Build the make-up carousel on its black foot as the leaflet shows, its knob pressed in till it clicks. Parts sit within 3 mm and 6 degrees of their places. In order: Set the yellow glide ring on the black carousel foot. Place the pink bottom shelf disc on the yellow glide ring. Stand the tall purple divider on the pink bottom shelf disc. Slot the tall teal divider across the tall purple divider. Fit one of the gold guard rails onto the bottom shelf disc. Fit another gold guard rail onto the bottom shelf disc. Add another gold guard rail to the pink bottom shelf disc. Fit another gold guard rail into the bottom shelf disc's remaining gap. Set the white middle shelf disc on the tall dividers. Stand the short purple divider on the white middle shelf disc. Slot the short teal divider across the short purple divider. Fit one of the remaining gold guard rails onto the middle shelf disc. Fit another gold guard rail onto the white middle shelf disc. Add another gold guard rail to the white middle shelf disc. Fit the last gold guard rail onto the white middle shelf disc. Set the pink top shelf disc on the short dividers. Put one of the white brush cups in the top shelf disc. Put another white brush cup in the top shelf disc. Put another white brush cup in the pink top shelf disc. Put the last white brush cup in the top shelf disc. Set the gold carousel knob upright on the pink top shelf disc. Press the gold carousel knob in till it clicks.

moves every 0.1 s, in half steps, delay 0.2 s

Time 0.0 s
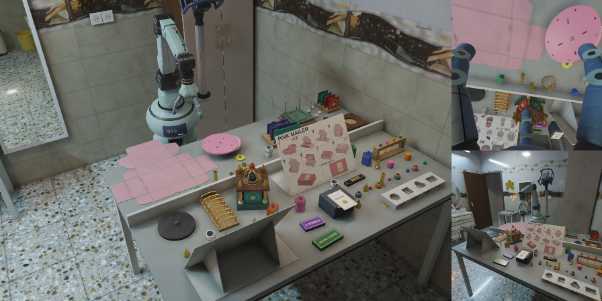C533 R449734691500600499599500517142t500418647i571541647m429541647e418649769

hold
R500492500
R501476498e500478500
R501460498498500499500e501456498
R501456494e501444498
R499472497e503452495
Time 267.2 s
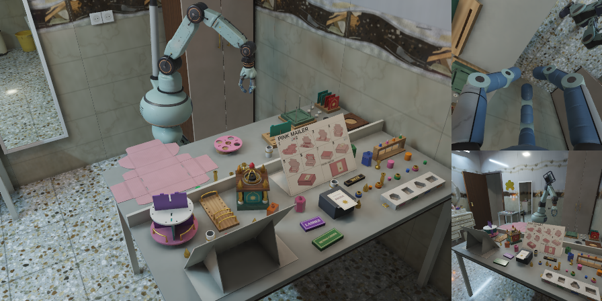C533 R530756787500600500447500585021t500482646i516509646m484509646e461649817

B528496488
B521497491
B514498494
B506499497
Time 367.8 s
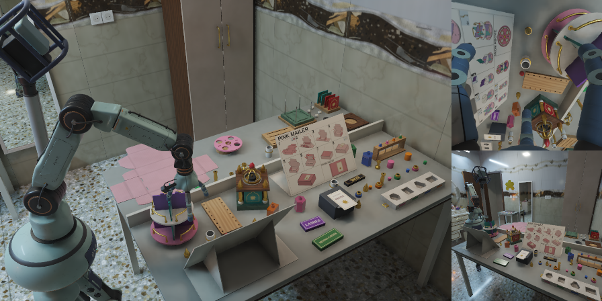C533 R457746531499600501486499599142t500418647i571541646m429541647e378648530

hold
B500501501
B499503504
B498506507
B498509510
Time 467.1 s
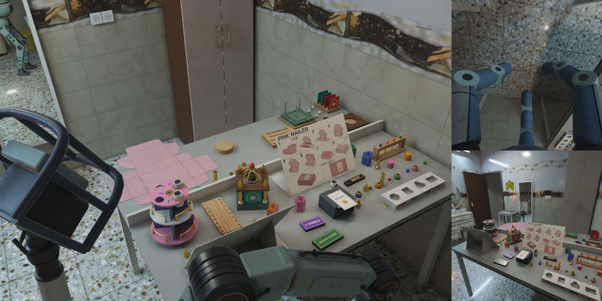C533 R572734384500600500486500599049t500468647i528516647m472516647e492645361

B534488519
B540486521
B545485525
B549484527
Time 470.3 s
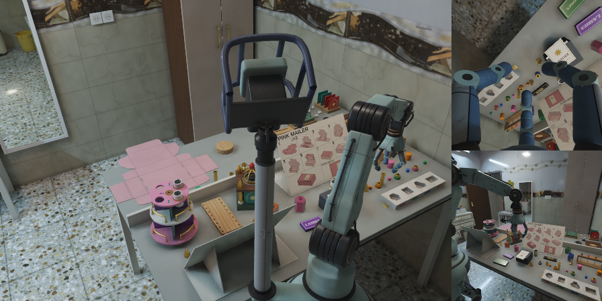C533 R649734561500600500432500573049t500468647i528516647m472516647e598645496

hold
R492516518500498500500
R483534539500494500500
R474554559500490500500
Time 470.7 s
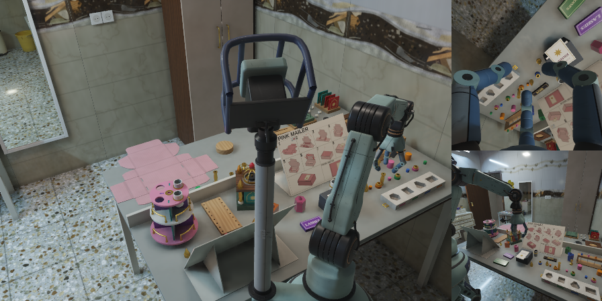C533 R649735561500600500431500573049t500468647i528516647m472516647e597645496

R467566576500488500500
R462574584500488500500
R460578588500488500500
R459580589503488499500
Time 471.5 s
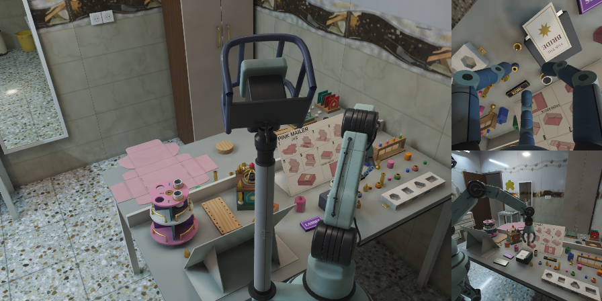C533 R633764594500600499420500560049t500468647i528516647m472516647e600664521

R469560568503490499500
R475550557502490501500
R480544548500492500500
R483534539501496498500
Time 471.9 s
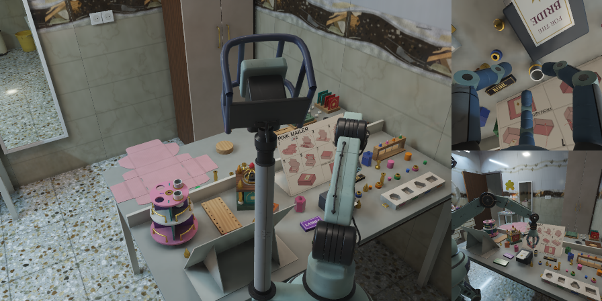C533 R626779610500600500415500553049t500468647i528516647m472516647e599680534

R486526529503496499500
R494512515
R500504504
hold
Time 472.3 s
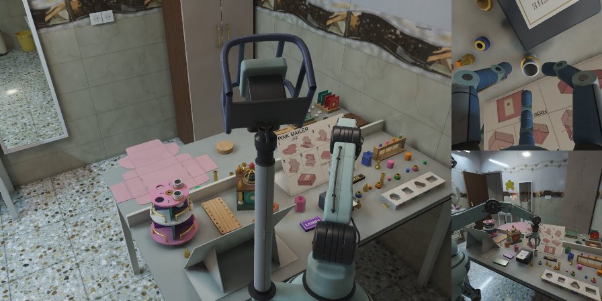C533 R622785618500600500413500549049t500468647i528516647m472516647e598691540

hold
R496524511
R491548520
R491560520
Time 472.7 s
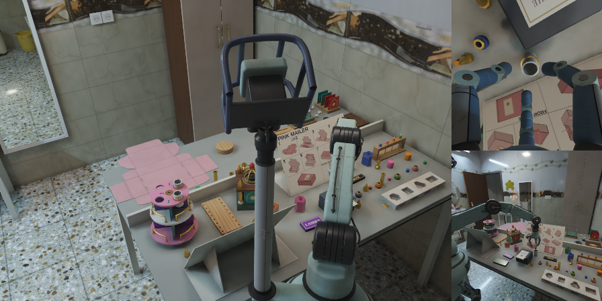C533 R622786618500600500413500550049t500468647i528516647m472516647e598691541

R494556515500500500500
R498548508
R499536502
R500520500
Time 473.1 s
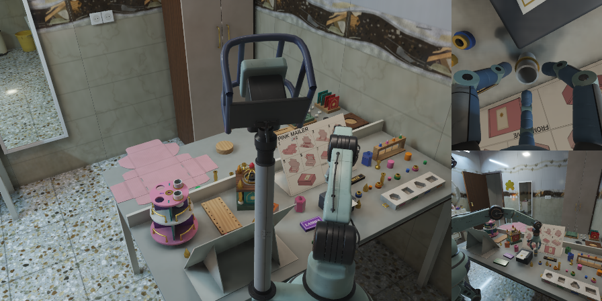C533 R620799622500600499413500550049t500468647i528516647m472516647e598702545

hold
hold
hold
Rt500505500i496497500m504498500
hold
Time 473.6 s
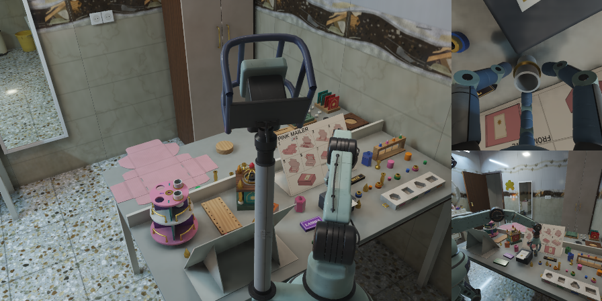C533 R620802622500600500413500550049t500468647i528516647m472516647e598706546

Rt500505500i496497500m504498500
Rt500505500i496498500m504498500
Rt500505500i496498500m504498500
Rt500505500i496498500m504497500
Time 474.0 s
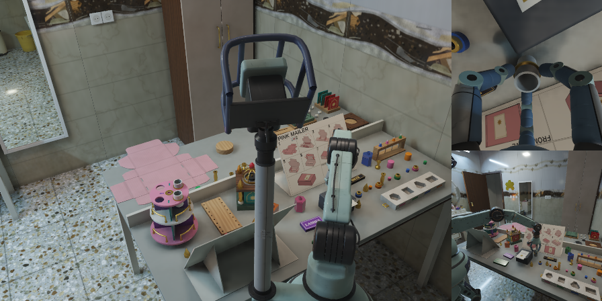C533 R620802622500600500413500550039t500473647i524513647m476514647e598706546

Rt500501500i499500500m504497500
Rt500502499i499499499m501499499
Rt500506497i493496497m506497497
Rt500510496i489493495m510495495
Rt500509497
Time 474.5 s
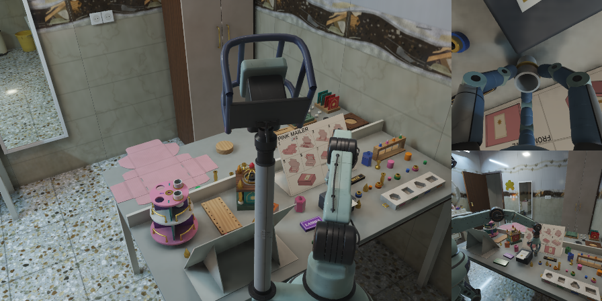C533 R620802622500600500413500550033t500476647i522513647m479512647e598706546

Rt500508497
hold
hold
R500472500
R500440500
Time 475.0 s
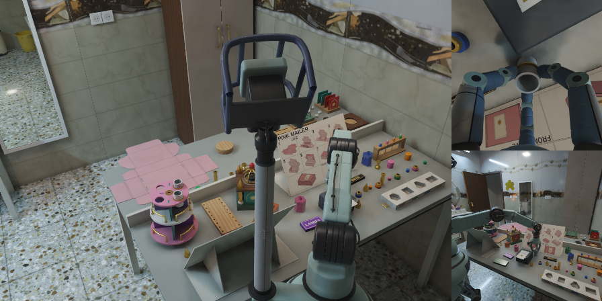C533 R620802622500600500413500550031t500478646i521512646m480512646e598706546

R500406500500498500500
R498388499
R488376489500496500500
R471382474500492500500t500509497i489493495m510493496
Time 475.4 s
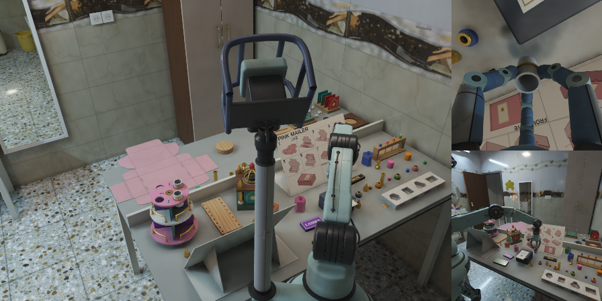C533 R620791622500600500413500549031t500478646i521512646m480512646e597699544

R451392457500490500500i488492495
R437404440497490501500t500510496i487491494m512492495
R429410435497490501500t500511495i486491493
R427412434499490502500i487492494
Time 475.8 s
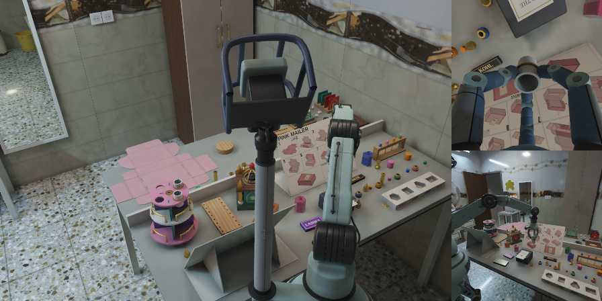C533 R614765617500600501410500545031t500478647i521512646m480512646e593678535

R429414435499490502500
R430414436497490501500i487491494m513492494
R436424442497490501500
R442432447497490501500
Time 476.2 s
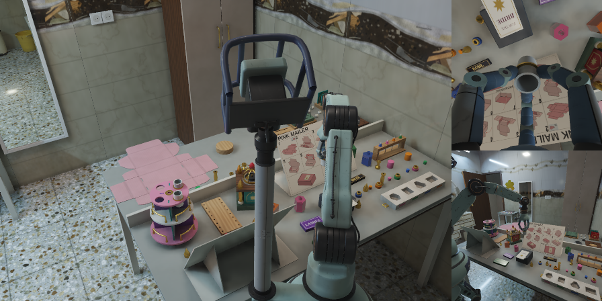C533 R599745602500600501407500537030t500478646i520512646m480512646e584657519

R451442457497492501500
R459452463499494502500
R468462471499496502500
R477470480500496500500
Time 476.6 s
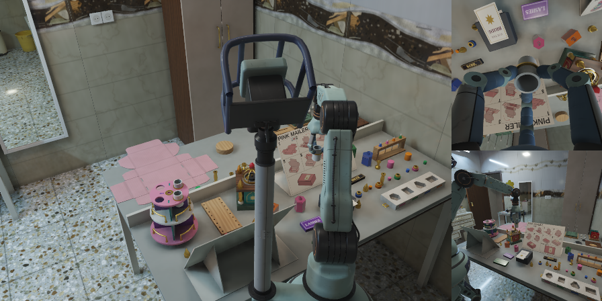C533 R586729590500600500405500531030t500478646i520512646m480512646e578647506

R487484490
R495496497
hold
hold
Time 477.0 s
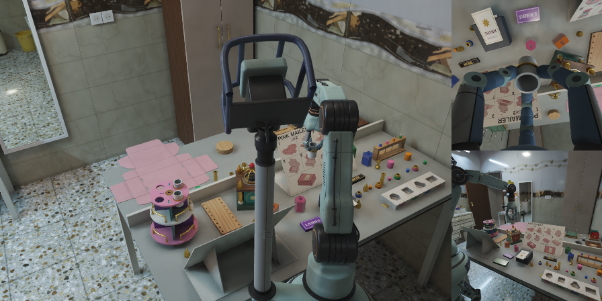C533 R581723585500600500404500528030t500478646i520512646m480512646e576643499

hold
B497501498
B492503495
R499498497 B487505491
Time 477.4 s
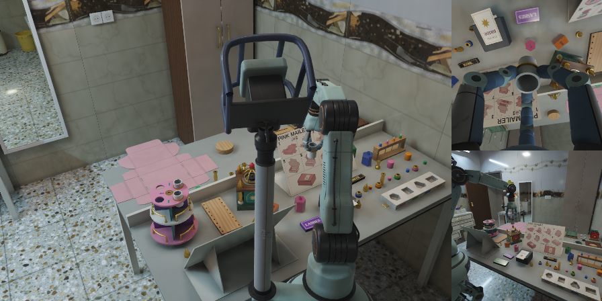C533 R581723585500600500404500528030t500478646i520512646m480512646e576643500

R497498496500500500500 B482507488
R499498497 B476509484
B471511481
B467513478
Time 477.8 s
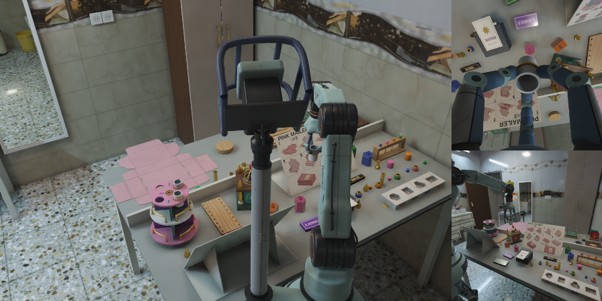C533 R581723578500600500405500531030t500478646i520512646m480512646e574643495

B463515475
B459516472
B454518469
B450520466
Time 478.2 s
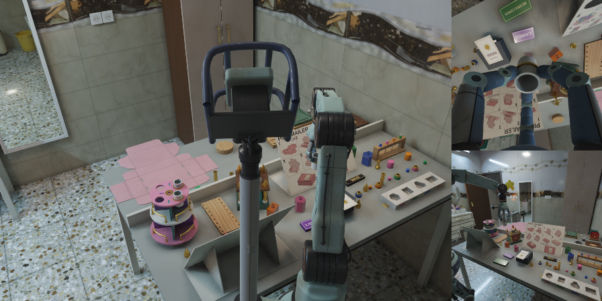C533 R581723563500600500407500538030t500478646i520512646m480512646e569643481

B448521464
B444523462
B442524461
B438525458
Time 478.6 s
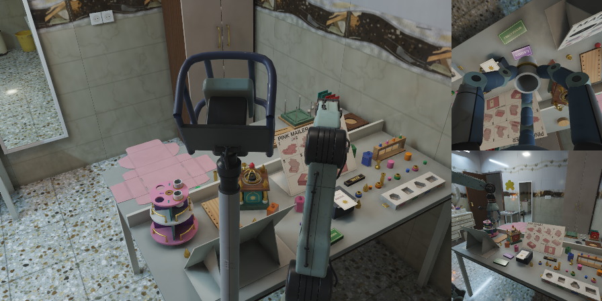C533 R579723541500600500412500547030t500478646i520512646m480512646e558643462

B438525457
B436526456
B434527455
B433528455
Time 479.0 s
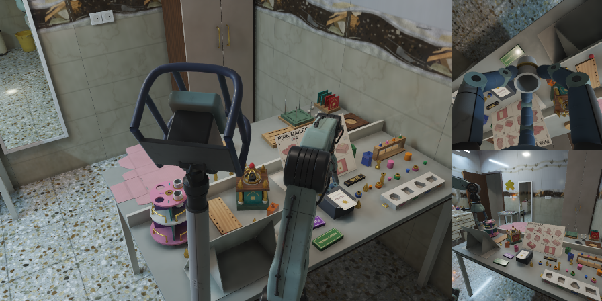C533 R574723515500600500419500558030t500478646i520512646m480512646e543643439

B432529454
B433528454
B432528453
B434527455
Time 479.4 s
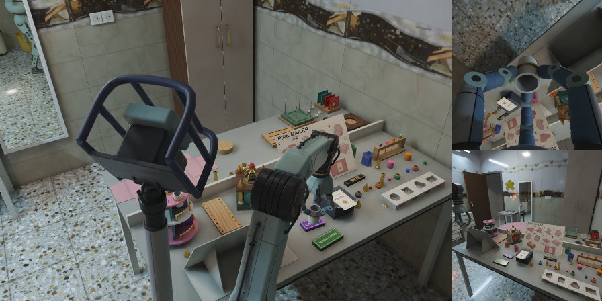C533 R564723487500600500428500569030t500478646i520512646m480512646e523643417

B435527456
B437526457
B438525458
B442524460
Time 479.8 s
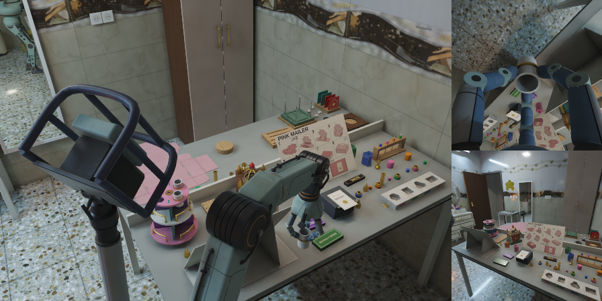C533 R550723462500600500438500579030t500478646i520512646m480512646e500643398

B444523462
B448521464
B451520467
B453519468
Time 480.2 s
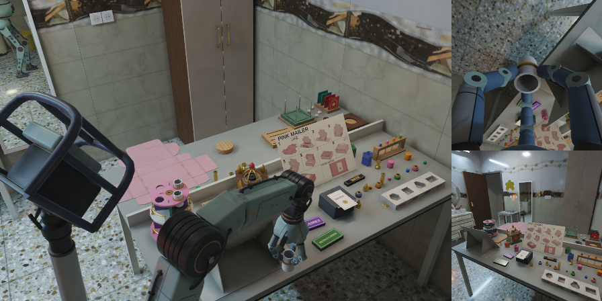C533 R535723441500600500448500586030t500478646i520512646m480512646e477643384

B458516471
Ri488490494 B462514474
B467513478
B472511481
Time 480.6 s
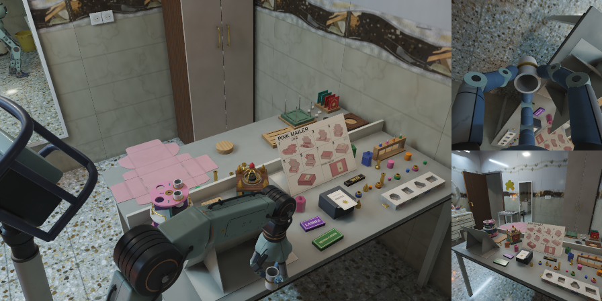C533 R522723427500600500457500590030t500478646i520512646m480512646e458643375

B476509484
B481507487
B487505491
B492503494
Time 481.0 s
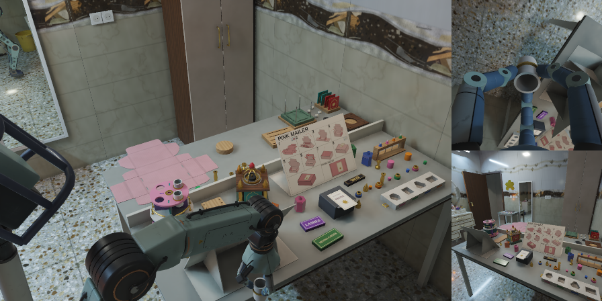C533 R514723419500600500462500592030t500478646i521511646m480512646e446643370

hold
B500502501
B501505503
B501509505
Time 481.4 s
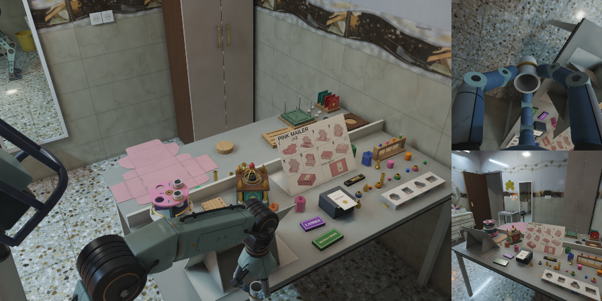C533 R512723417500600500463500593030t500478646i521511646m480512646e442643368

B501513507
B501517509
B502520511
B502523513
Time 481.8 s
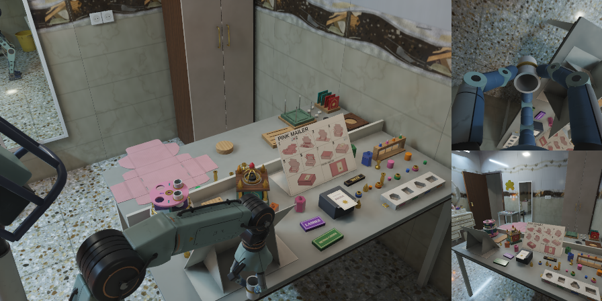C533 R509723423500600500461500592030t500478646i521511646m480512646e441643372

Ri487492494m512492494 B503526515
B503528516
B503530517
B504533518
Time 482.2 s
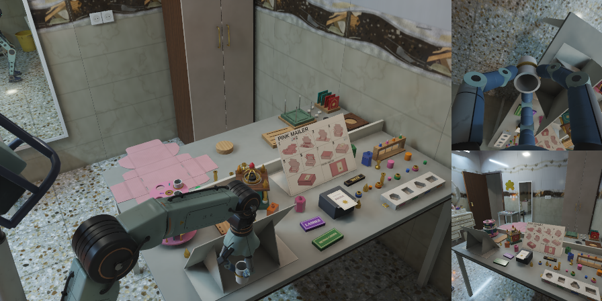C533 R502723437500600500458500591030t500478646i521512646m480512646e435643383

B504535519
B504536520
B504536521
B504537521
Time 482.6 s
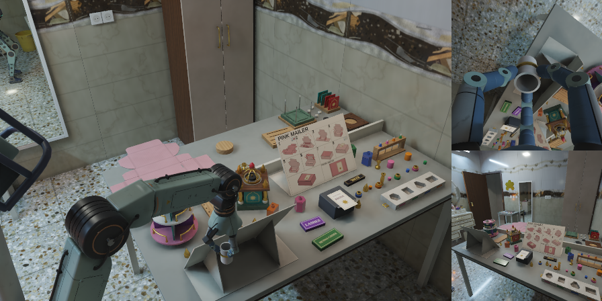C533 R490723456500600500452500588030t500478646i521512646m480512646e428643397

B504537521
B504538521
B504538521
B504537521
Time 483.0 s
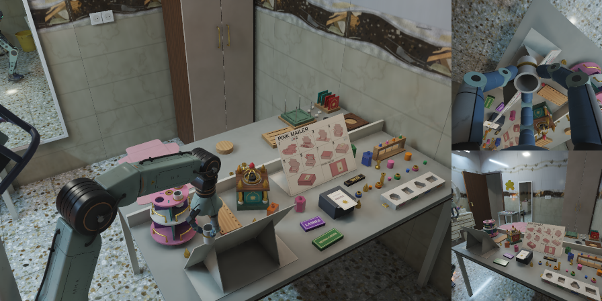C533 R476723476500600500447500585030t500478646i521512646m480512646e418643414

B503536520
B503535519
B504533518
B504530517
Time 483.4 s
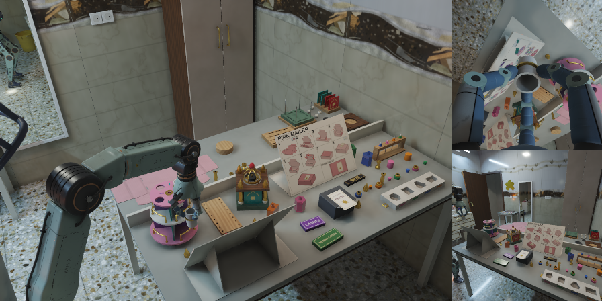C533 R462723495500600500442500581030t500478646i521512646m480512646e407643429

B503528516
B502525514
B502523513
B502519511
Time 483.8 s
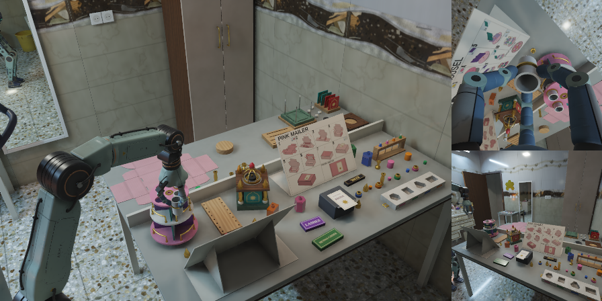C533 R449723510500600500437500578030t500478646i521512646m480512646e397643441

B502516509
B502512507
B502509505
B501505503
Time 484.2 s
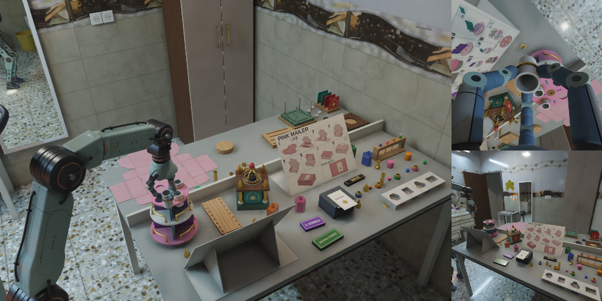C533 R440723518500600500435500576030t500478646i521512646m480512646e390643449

hold
hold
R495508520500496500500
R486516550500492500500
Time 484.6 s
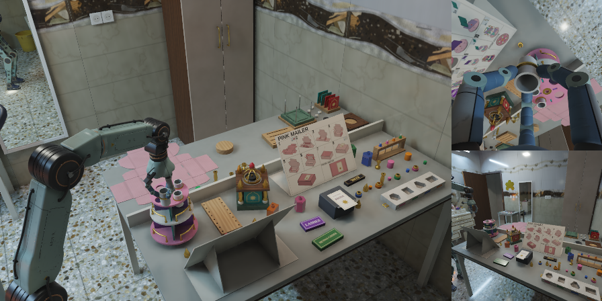C533 R438723520500600500434500576030t500478646i521512646m480512646e388643451

R478524572499488502500
R474528584499486502500
R474530588500486500500
R476526580502488501500
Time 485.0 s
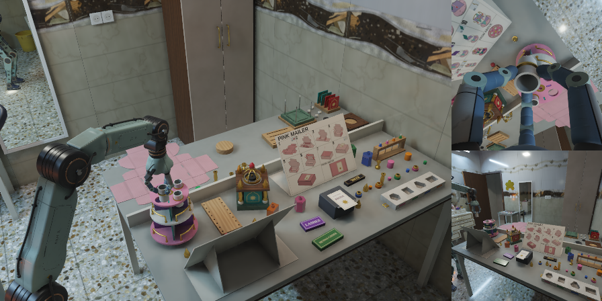C533 R435727532499600499429500571030t500478646i521512646m480512646e390647458

R479524571502488501500
R483520559502490501500
R485516547502492501500
R489512535500494500500
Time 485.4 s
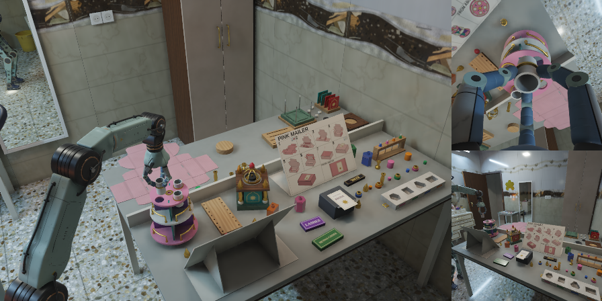C533 R429732549499600499423500564030t500478646i521512646m480512646e392656471

R494506519
R499502506
Rt501511496i487492494m511491494
hold
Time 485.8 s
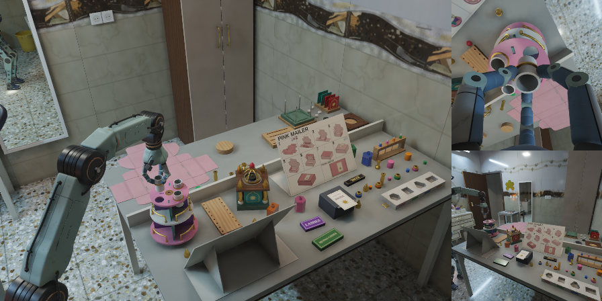C533 R427735555499600498421500561030t500478646i521512646m480512646e392661478

R498502499
R492516498503500499500t501509497i490494496m507495497
R488532498t501509497
R489538499501500498500t501509497
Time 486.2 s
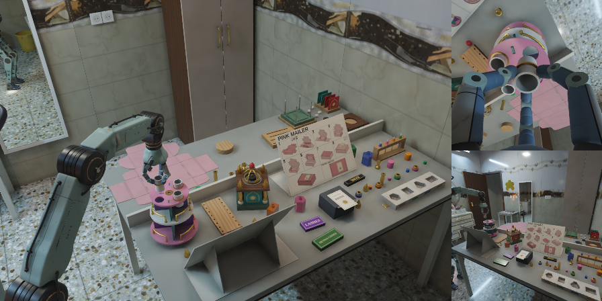C533 R427735555499600499421500561030t500477647i521512646m480511646e392661478

R494538499t501509496i491494496
R497530501
R498524499
R500512500
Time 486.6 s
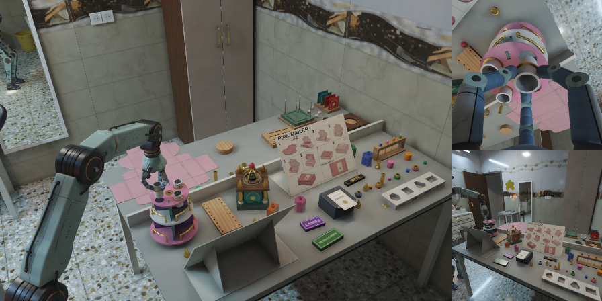C533 R425743555500600500421500561031t500477647i520512646m479511646e391660477

hold
hold
R498500499
R498502499
hold
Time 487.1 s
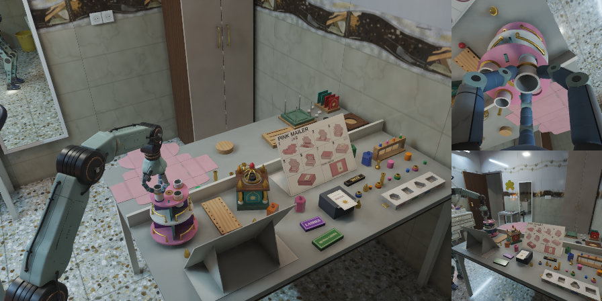C533 R425746555500600500421500561031t500477646i520512646m479511646e392661478

R500502500
hold
Rt501508497i491492496m508495496
hold
R500502500
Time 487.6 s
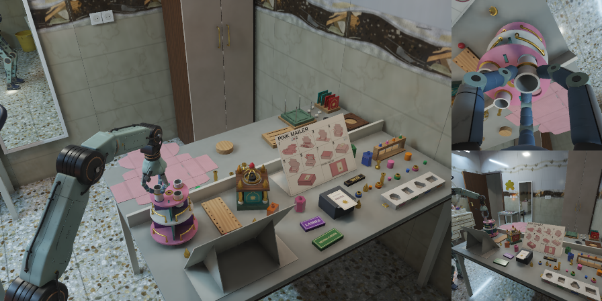C533 R425746555500600500421500561031t500477646i520512646m479511646e392661478

R500506500
R500506500
R500506500
R500508500
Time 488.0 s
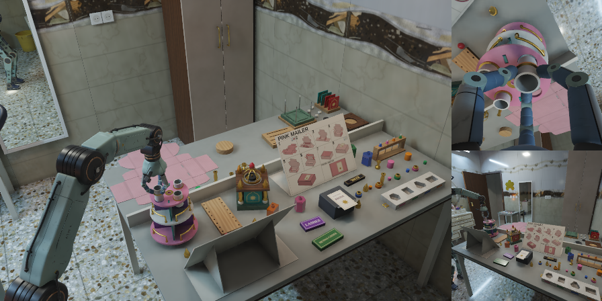C533 R425747555500600500421500561031t500477647i521512646m479511646e392661478

R500508500
R500510500
R500510500
R500512500
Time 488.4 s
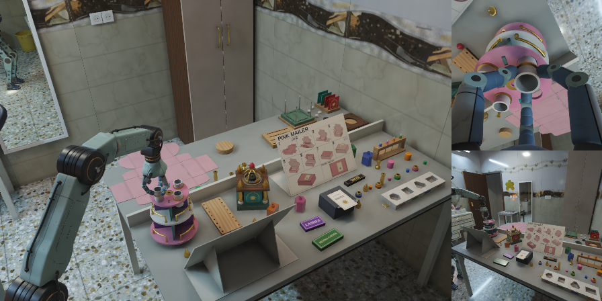C533 R425749555500600500421500561031t500477647i521512646m479511646e392662478

R500512500
R500512500
R500512500
R500510500
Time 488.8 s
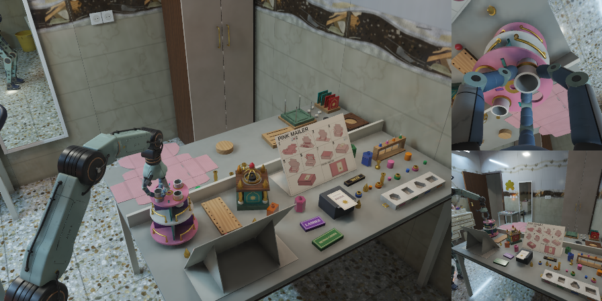C533 R425751555500600500421500561031t500477647i521512646m479511646e392662479

R500510500
R500510500t501509497m508496497
R500510500
R500508500
